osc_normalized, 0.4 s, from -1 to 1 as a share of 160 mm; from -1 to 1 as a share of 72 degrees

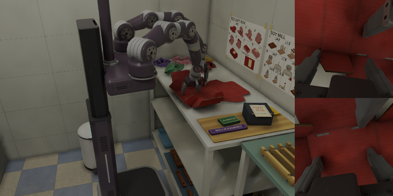R 454 126 19, 0 38 -92, 100 0 0, 94. L 545 195 47, -7 -11 -99, -100 -1 8, 94. Base. Camera -213 -1230 768, 24 85 -47, 96 -29 -3

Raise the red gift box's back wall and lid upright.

[0.002, 0.000, -0.001, 0.000, 0.000, 0.000, -0.99, -0.195, -0.003, 0.189, 0.002, -0.009, 0.001, -0.81, 0.000, 0.000, 0.000]
